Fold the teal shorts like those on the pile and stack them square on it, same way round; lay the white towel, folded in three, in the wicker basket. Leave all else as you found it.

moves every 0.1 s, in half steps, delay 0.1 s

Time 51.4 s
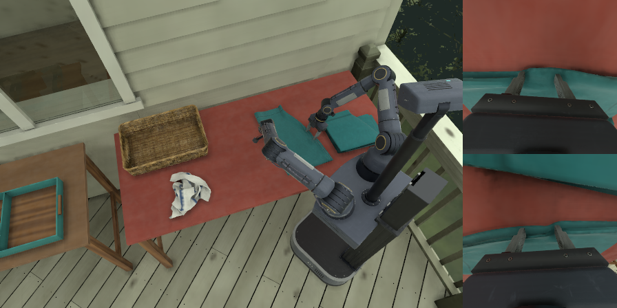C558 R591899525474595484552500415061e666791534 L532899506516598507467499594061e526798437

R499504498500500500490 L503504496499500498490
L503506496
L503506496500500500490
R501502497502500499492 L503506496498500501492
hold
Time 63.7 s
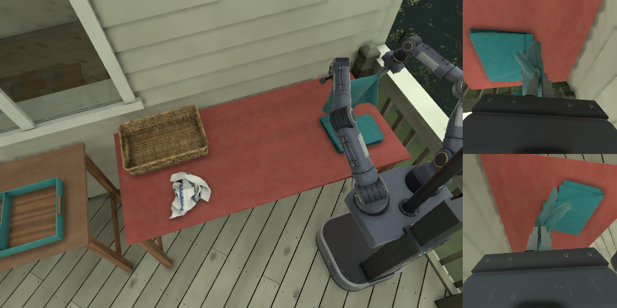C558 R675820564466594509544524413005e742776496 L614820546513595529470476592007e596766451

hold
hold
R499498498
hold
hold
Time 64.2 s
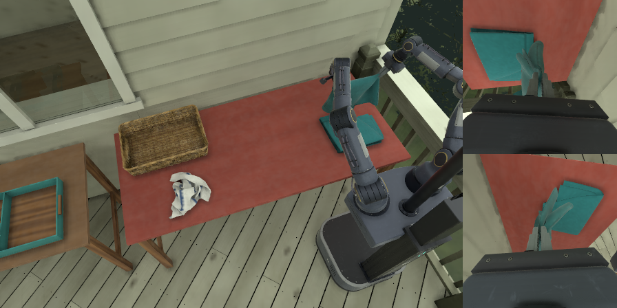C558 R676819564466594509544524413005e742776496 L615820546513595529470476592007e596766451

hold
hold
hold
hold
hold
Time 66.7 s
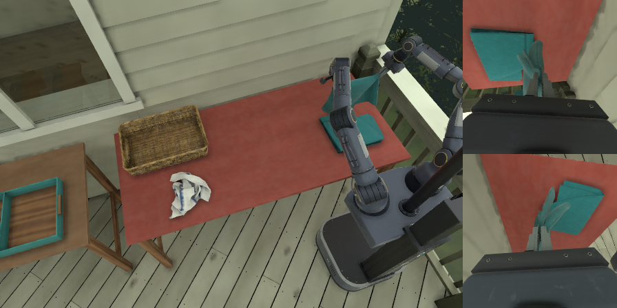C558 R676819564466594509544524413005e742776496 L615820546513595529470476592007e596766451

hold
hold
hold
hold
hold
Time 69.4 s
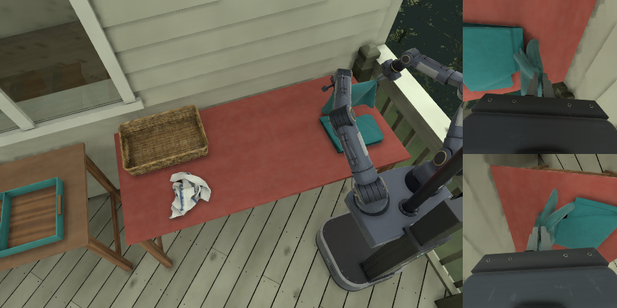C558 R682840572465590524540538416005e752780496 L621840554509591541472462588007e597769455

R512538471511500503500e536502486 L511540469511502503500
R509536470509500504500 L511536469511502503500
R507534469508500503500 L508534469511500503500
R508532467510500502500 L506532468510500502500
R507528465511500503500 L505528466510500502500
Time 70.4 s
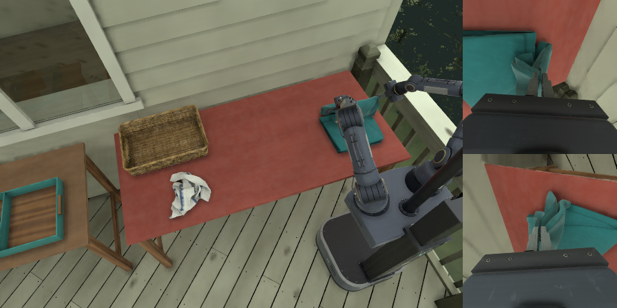C558 R685858556460583539537553424005e762774486 L624858538505582557474446580007e605758447

R500512469505500502500 L500512470
R500508478505500502500 L500508478504500503500
R498502488 L498504488
R499500494
L498498496
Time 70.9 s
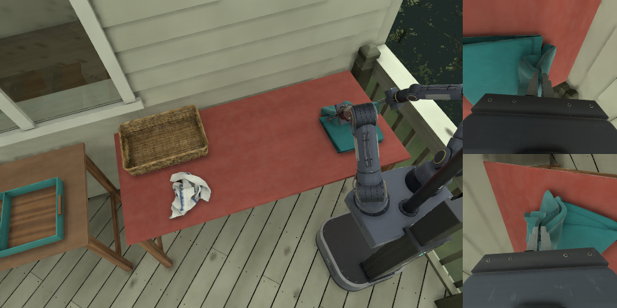C558 R685861550459581542536557426004e760770484 L625861533504580560475443578007e613755446

hold
hold
L499498498502500499500
hold
hold
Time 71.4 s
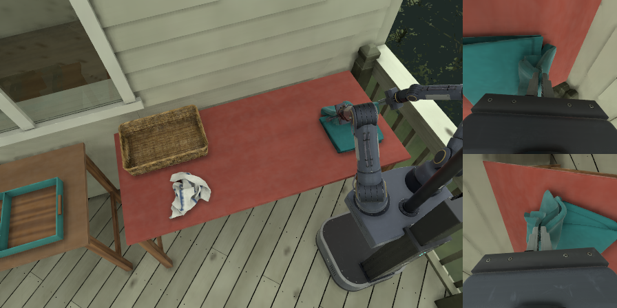C558 R685861550459581542536557426004e760770484 L624861533504580560475442578007e613755446

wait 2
R499502494 L500504491
R500508487504502500500 L499510485503500501500
R500514478507502501500 L501516475505500502500
R499516471508502503500e465472493 L500518469508500503500
R500518470507502501500e476482497 L500518469508500503500e614510511
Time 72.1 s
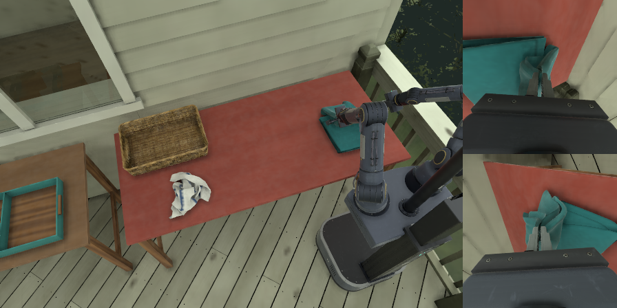C558 R685864547459579546535560428004e756766483 L625864529503578562476440576007e629754447

R500520469505502502500e497500504 L497516472508500503500e594518512
R499520471505502502500e525524509 L496516475508500503500e574520511
R500522469508502503500e552550514 L499520471508500503500e569526511
R503526462511502503500e570574518 L503526462509500504500e573534514
R504526460511504503500e572584517 L503526458511500503500e574540516
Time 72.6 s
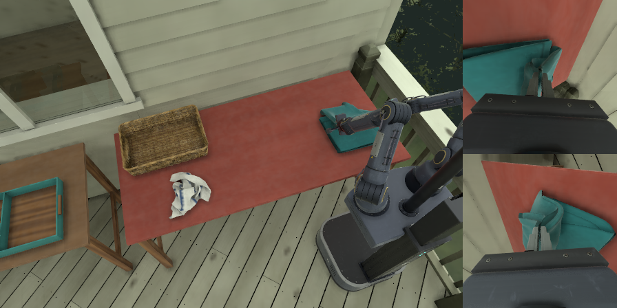C558 R685869540459576550533564431004e760770484 L624869522502574567477435573007e645758449

R505526461513504502500e559582514 L503528458513500502500
R504528460513504502500e551582512 L505530457511500503500
R504528460511502503500e542576507 L506530459511500503500
R507528458511500503500 L506530456511498503500
R508528460511500503500 L507530458510498502500
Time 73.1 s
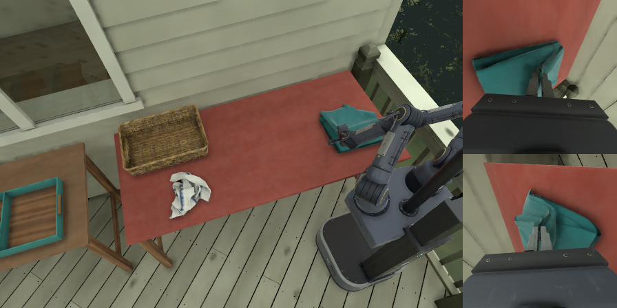C558 R687878529458569559530572437004e776794487 L626877511500567574479427565007e665772453

R509528457509500504500e545592490 L509530457508500503500
R508532455508500503500e558628477 L509530457508500503500
R508530460508500503500 L508528460508500503500
R507526462508500503500e563708418 L507526462508500503500
R506518472507500501500e548702401 L505518470507500501500
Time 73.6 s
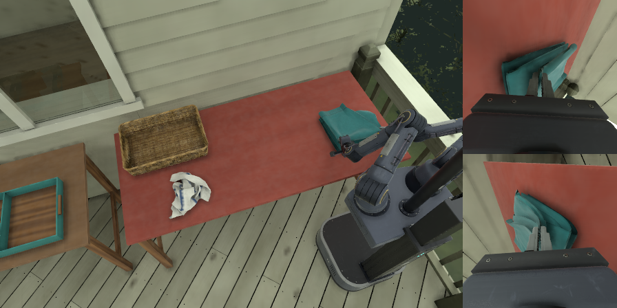C558 R689885519456564563528577442004e790828478 L628885502498561579480422560007e674785456

R507512478505500502500e524664402 L505514475505500502500
R502506487e504592437 L502508486
Re498544470
hold
hold
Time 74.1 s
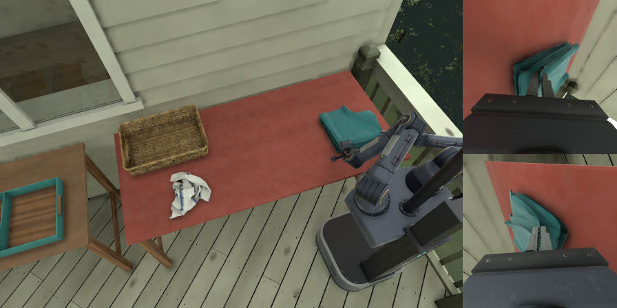C558 R690887517456562565527578444004e793851464 L629887499498560580481421558007e676789457

R498498496
R499500494496500497500 L502500495
R500500491492502497500 L503502492497500499500
R502502490489502497500 L502502490
R501502488489500497500 L502502490
R502502490488500495500 L502502490497502499500
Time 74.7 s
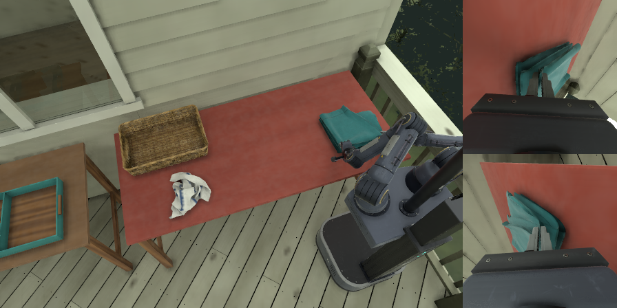C558 R691888515457566561528574439004e792848467 L629888498498561579480422559007e676789457

R502502490488500495500 L502502490
R500502491489500497500 L502502490497500499500
R500502491489500497500 L502502490
R501500493492500497500 L501500493
hold
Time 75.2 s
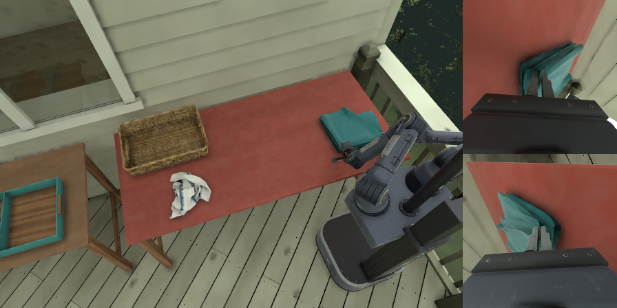C558 R691888514459573555531567433004e792843471 L630888496499562578480423561007e676789457

hold
R499496498500500500520 L499498498497500499517
R498494501498500501500 L497496499
R498494501497500499500 L497494499497500499500
R498494501 L497494499497500499500
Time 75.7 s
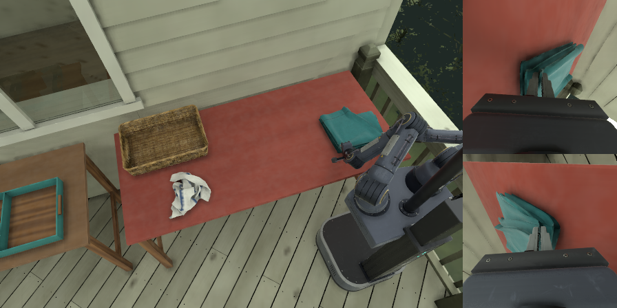C558 R691888514459574553530566432004e792842472 L630888496499563577480424562007e676787457

hold
hold
L499498498
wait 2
R503496492497498499500 L500496491499500498500
R507494483495498498500 L500494482496500497500
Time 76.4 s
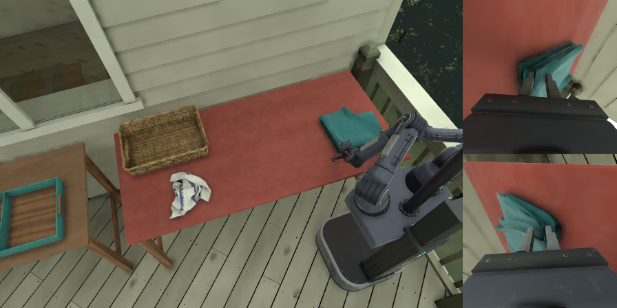C558 R691887514460575552531565431024e792841472 L630887496499565576480425563024e675786456

R512490476492500497500 L500490473494500497500
R516486469489500497500 L500488466490500498500
R517482468487500496500 L501482463487500498500
R517478468487500496500 L501478463487500496500
R513472473484500495500 L500474469486500494500
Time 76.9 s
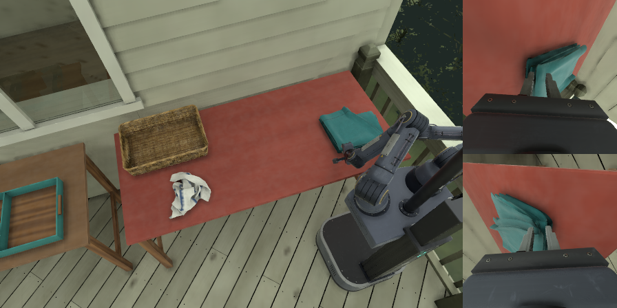C558 R695884507462581545533557425024e795831471 L630884488501571570478432569024e672776453

R510470479484500495500e503452505 L499472476486500494500
R508468485484500495500 L498466483484500495500
R507464487485500497500 L501464484484500495500e458424450
R503462489487500496500 L500464487487500496500
R503464492488498495500 L499466489487500498500
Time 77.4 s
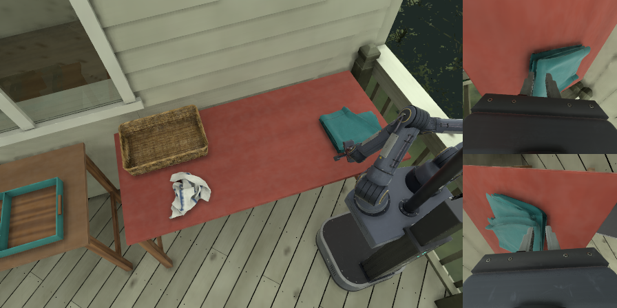C558 R697875503465588533535545418024e795818472 L630876483504580560475443578024e661758442

R502472495491498496500 L497472495490500498500
R500480496495500498500 L499478498495500498500
R499488498
R499494498498500501500 L499496498499500498500
hold
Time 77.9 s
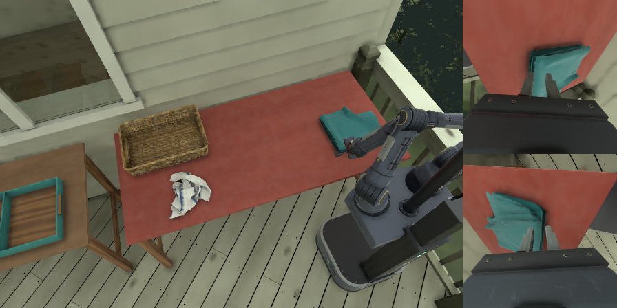C558 R698871503466590528536540416024e794813473 L630871483505583556474447581024e654751436

hold
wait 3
R497500499
hold
hold
hold
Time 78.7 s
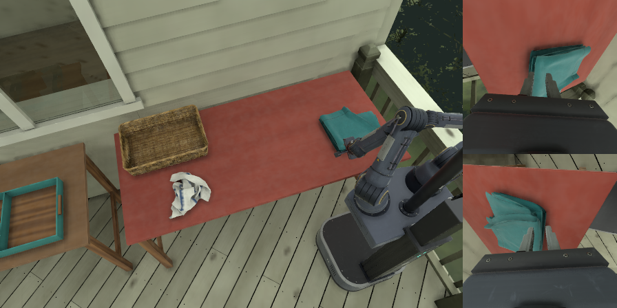C558 R697871503466590528536540416024e794813473 L630871483506583556474447581024e653751436

R497496495499504498525 L497496499499496498526
R495494494497510499500 L496492500497492499500
R490490494496514500500 L492490502496486497500
R489486492496520500500 L490486503495482494500
R486484489493524499500 L487484505494476492500
R483482489492528497500e474486536 L485482506492474493500
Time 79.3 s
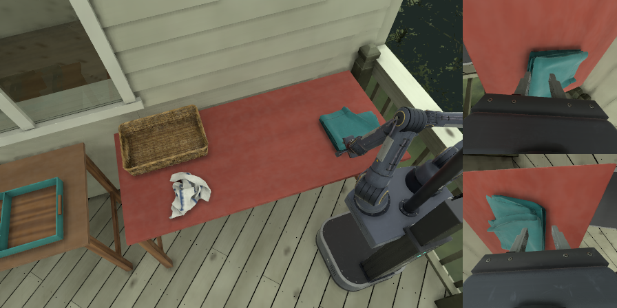C558 R696869502469591529526537411049e790810478 L629869484502584554464451579050e647746432

R483482489491528500500 L488482506492474493500
R483482489491528500500 L486480507492472493500
R483482489491528500500 L486482507492472493500
R482480487492530497500 L485482506491472491500
R485480488492528497500 L485482506491474491500
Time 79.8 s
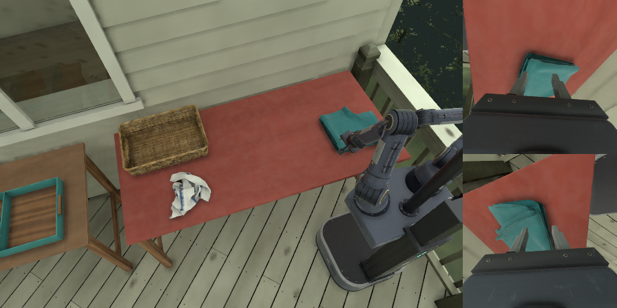C558 R692866500476593528505530405049e784807485 L626865486496588548444458572050e637742427

R482482487491528500500e466482526 L485480506491472491500
R483482489491528500500e465486525 L488482506492472493500
R485482488491528500500e462482522 L488482506492474493500
R485480488491528500500e463480519 L488482506492474493500
R483482489491528500500e465480518 L486482507492472493500
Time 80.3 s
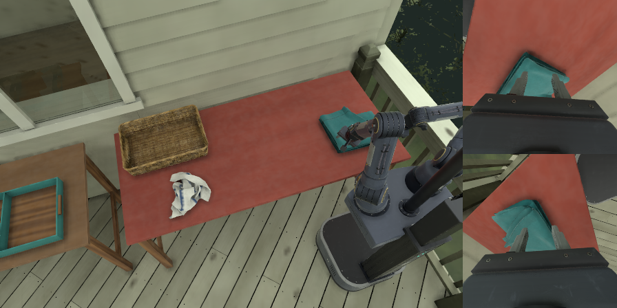C558 R688861497484595526478522405049e773800492 L622860489491592538424469558050e624741423

R483482489490530498500e461482520 L488482506491472491500
R483482489490530498500 L486482507491472491500
R483480489493528499500 L485482506491472491500
R485482488493528499500 L485482506492472493500
R485482488491528500500 L488482506492474493500
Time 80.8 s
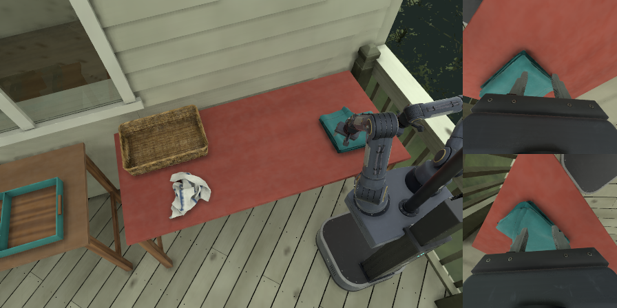C558 R683856495491597522454515412049e764794496 L618856491490596528410479539050e620741423

R485482488491528500500e472488510 L488482506492474493500
R485482488491528500500e471488509 L486482507492472493500
R485482488491528500500e470486507 L486482507492472493500
R484482490491530500500e471486506 L486482507492472493500
R483482489491530500500e471486506 L486482507491472491500
